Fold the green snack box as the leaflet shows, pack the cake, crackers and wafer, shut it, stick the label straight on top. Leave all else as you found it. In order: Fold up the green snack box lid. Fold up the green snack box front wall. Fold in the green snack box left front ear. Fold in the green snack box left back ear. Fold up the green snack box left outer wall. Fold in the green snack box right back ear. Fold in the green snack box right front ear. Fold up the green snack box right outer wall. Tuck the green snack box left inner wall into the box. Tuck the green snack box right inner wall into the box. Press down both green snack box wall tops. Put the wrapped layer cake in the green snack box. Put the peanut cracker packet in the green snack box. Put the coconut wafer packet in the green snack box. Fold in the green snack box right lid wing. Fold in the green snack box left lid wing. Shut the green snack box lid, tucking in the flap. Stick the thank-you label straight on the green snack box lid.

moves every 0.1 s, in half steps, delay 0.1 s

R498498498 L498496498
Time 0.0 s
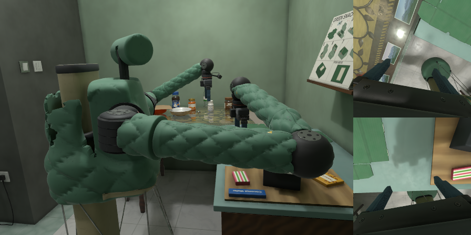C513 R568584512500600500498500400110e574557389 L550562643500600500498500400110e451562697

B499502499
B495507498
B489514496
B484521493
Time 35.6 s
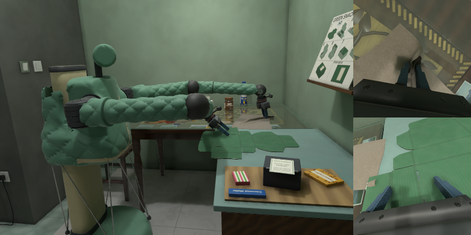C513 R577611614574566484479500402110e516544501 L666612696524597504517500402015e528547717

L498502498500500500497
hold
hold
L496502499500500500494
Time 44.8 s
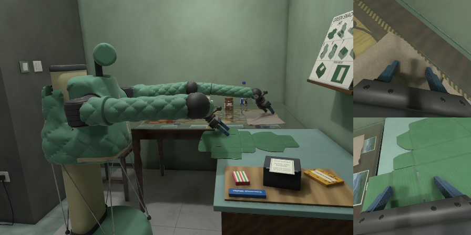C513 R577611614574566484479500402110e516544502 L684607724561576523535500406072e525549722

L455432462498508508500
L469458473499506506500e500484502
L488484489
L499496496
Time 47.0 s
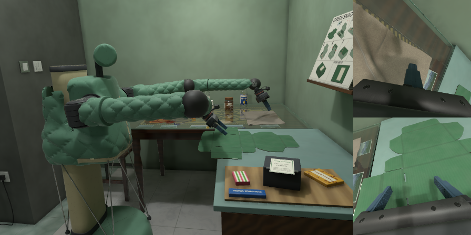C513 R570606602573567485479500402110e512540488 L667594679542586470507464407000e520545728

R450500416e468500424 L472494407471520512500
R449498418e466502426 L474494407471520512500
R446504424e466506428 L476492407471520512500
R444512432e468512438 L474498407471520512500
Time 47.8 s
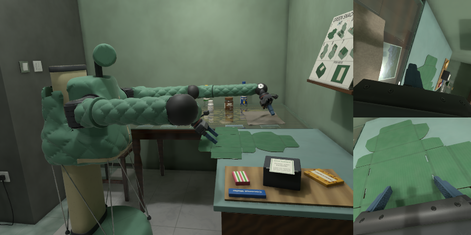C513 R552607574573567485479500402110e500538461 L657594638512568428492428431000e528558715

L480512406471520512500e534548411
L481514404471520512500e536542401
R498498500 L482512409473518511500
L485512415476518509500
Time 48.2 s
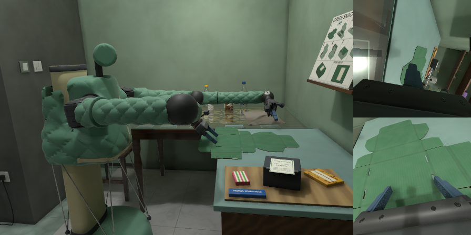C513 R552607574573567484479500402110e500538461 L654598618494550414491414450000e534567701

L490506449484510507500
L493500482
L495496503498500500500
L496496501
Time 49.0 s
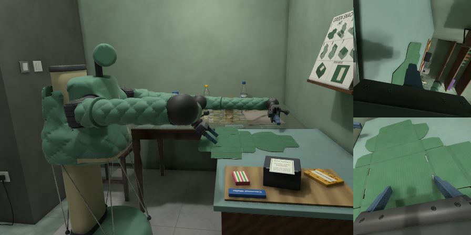C513 R552608574573567484479500402110e500539462 L652600606484539409492408462000e538573690

R496510499 L496500489
R496514499 L497500487
R496514499 L498500487
R496514499 L497500485
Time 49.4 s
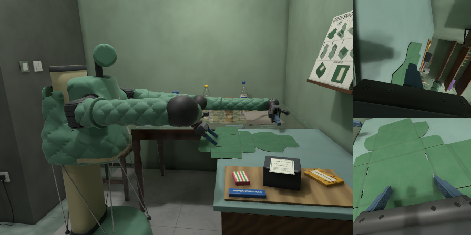C513 R552610574573567484479500402110e500540462 L652601605484539409492408462000e538573689

R496514499 L496500481
L491498453
R498508500 L485496423496500501500e510528443
L483494411493500503500e509530436
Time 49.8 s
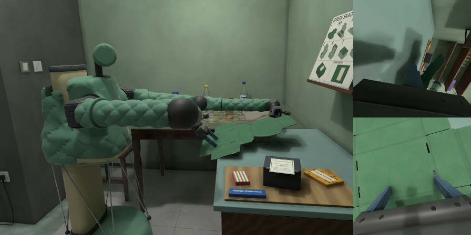C513 R552612574573567484479500402110e501542462 L651601597484538409492408463000e539576684

R498496500 L484496419494500501500e510520441
R504474499e498486498 L488494449e507510455
R513452497e495474495 L493494484e507504467
R534458493e495482495
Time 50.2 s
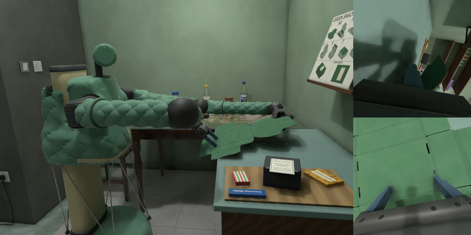C513 R553609574573567484479500402110e500539462 L649601583484535408493406466000e539578680

R554474486e495496493
R565484483e497500495
R560490484e500504500
R535506491e502514500
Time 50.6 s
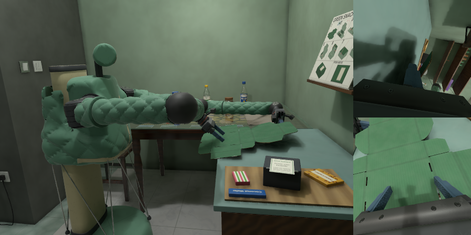C513 R565604571572567484479500402110e499536461 L649601583484535408493406466000e539578680

R509524498e504524501
R498538500e507534506
R496542499e507538506
R496526499e505526505
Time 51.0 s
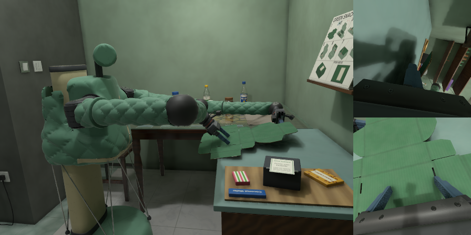C513 R568609571573567484479500402110e500539461 L649601583484535408493406466000e539578681

L496490499
R500516498 L488454500500496500500
L477414503500494498500
L462398509e497466544
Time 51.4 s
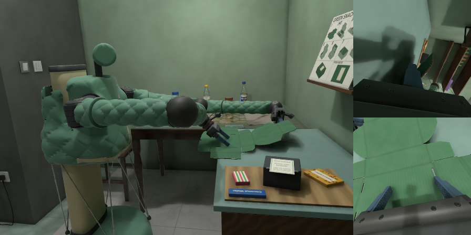C513 R568611571574566484479500402110e500540461 L648597583485535407493406466000e538577683

L451400509504502499500
L443406511506504499500
L433410511508504502500
L424420513512504500500e486456550
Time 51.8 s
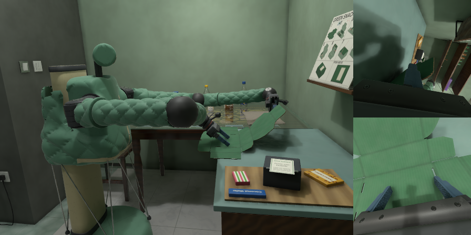C513 R568611571574566484479500402110e500541461 L638576585485537408492407463000e536569697

L418428514515506499500
L411438515516506499500
L405450515516504499500
L399462516517502497500e470470557
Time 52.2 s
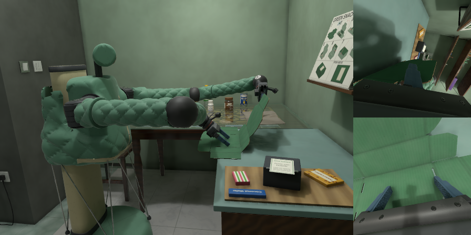C513 R568611571574566484479500402110e500541461 L621561589483547413490412454000e531560711

L396472518515502497500e468472557
L394482519513504498500e467480554
L394498519508504502500e465496552
L396512520504504503500e461508553
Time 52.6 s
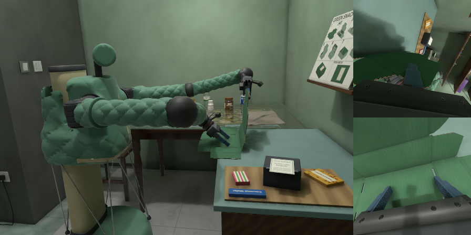C513 R568611571574566484479500402110e500541461 L598555593483557419488418445000e522553726

L396526520502504502500e459514553
L402540519501508506500
L409554518502514509500
L419558516502514509500
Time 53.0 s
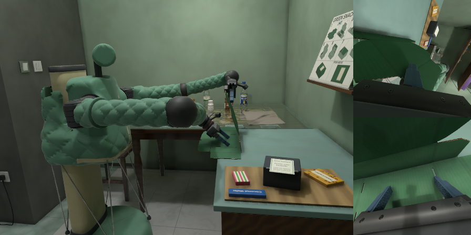C513 R568611571574566484479500402110e500541461 L576561597479558421488418444000e512555738

L432556513502512509500
L449548510502510509500e487516512
L468532506501508504500
L511488496500500498500
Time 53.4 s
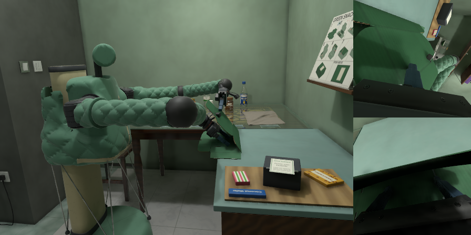C513 R568611571574566484479500402110e500541461 L560574601468557424488418444000e506560745

L551450488499492494500
L571434482500488492500
L575440481500488492500
L582446480497490493500e540484455
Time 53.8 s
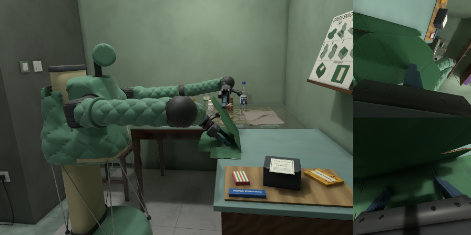C513 R568611571574566484479500402110e500541461 L571565598475558422488419443000e512557739

L586456479497492495500e546484446
L590468479499492496500e546490442
L592478478499494496500e545498440
L594488478495496497500e543508437
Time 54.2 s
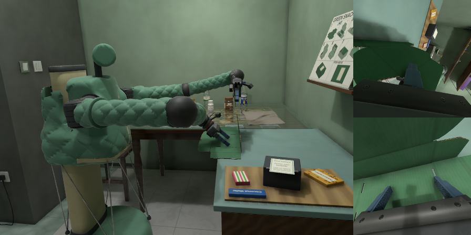C513 R568611571574566484479500402110e500541461 L591557594481557420488418444000e520553728

L594502480490498500500e542520435
L591514482487498502500e540530433
R496516497503500507500 L588520481487498502500e539532430
R498518498505500517500 L581528482487496502500e533530435
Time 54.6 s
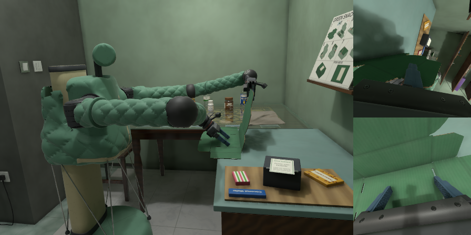C513 R568611571574566484479500402110e500541461 L609558591481552417489415449000e526556718

R501518496506500530500 L575532483488496500500
R501520496509500536500 L557528489490496500500
R499520496509500536500e499510496 L544524497
R498520498507500534500e502510500 L536516536509500498500
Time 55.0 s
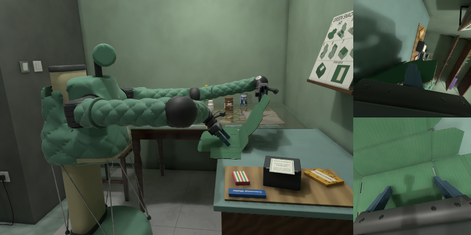C513 R569611571561578487479500402110e500541460 L625565588482544412491410457000e532562707

R498520498507500534500e504518503 L531512578522502494500
R498520498509500535500e505524505 L507512597524498495500
R498520498507500534500 L473516591518496493500
R498520498507500534500 L448516583510494492500
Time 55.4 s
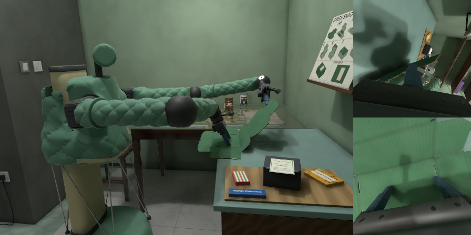C513 R569611571540591492479500402110e500540460 L631569602484554417489416447000e531558710

R498518498508500532500 L433518570503492495500e443516589
R499518496508502532500 L425518566501492494500e434512593
R499518496506502530500 L422518562499492494500e434510587
R501518496504502519500 L419518559499492494500
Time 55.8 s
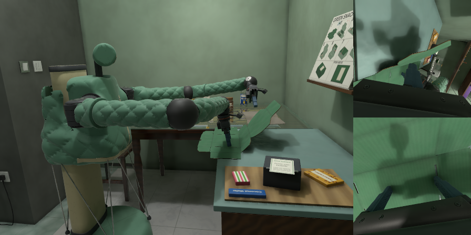C513 R569612571515599497479500402109e501543462 L618573618491558419488419443000e518559731

R500516498 L416516552499492494500
L412520539499492494500
L408522530499492494500e426502565
L402524519499492494500e427496559
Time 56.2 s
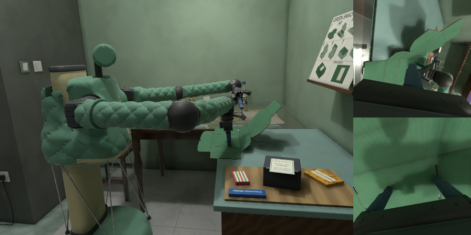C513 R569612571506600499479500402109e501545463 L597579631501558419487420442000e495560755

L402522509499492494500e430496551
L399524504501492496500e431496547
L402520503501494496500
L402522501499494494500
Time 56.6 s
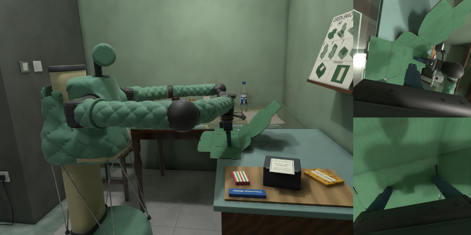C513 R569612571506600499479500402109e501545463 L578584633509558419488420441000e482559764

L402524501499492494500
L401524494499492494500
L411522486499492494500
L445514489
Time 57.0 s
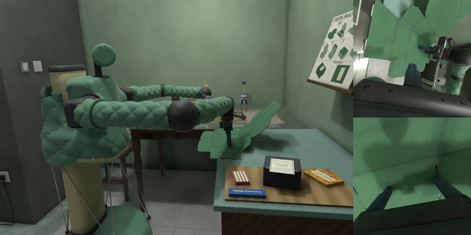C513 R569612571506600499479500402109e501545463 L554590633517557420487420441000e462556774

hold
hold
hold
hold
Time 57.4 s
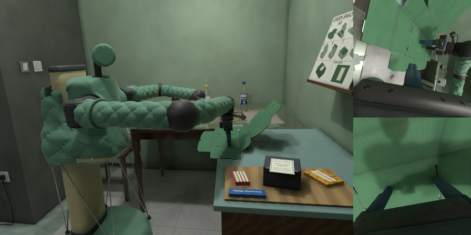C513 R569612571506600499479500402109e501545463 L550591632519557420487420441000e461556775

R500516498500500498500
L498498498
L500500498
hold
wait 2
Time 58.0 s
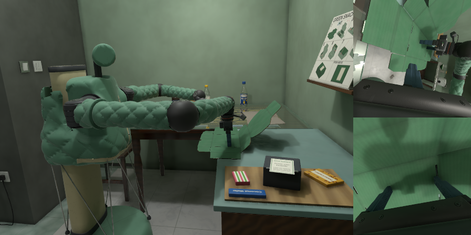C513 R569612571506600499479500402109e501545463 L550592632519557420487420441000e461556774

L466512475501496496500
L435528450501492494500
L432534433499490494500
L440534423500490492500
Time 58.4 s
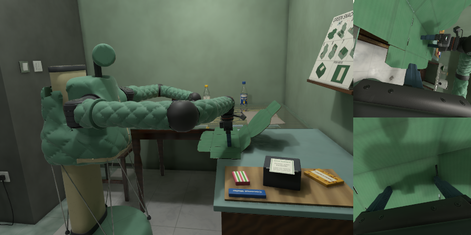C513 R569612571506600499479500402109e501545463 L542596625523556421487421440000e461556775

L447534418500492492500e554524474
L450532423499492494500
L469518451
hold
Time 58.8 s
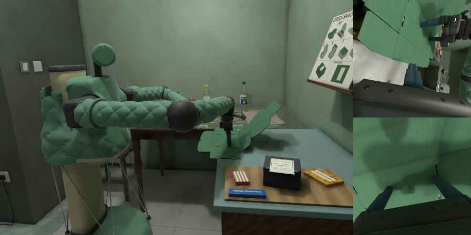C513 R569612571506600499479500402109e501545463 L531603609531555422487421440000e471561770

hold
L498498500
hold
Le504494501
hold
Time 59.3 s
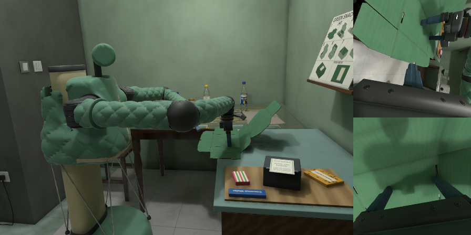C513 R569612571506600499479500402109e501545463 L531603608531555422487421440000e472562769

Le506484499
hold
Le506486499
Le509482496
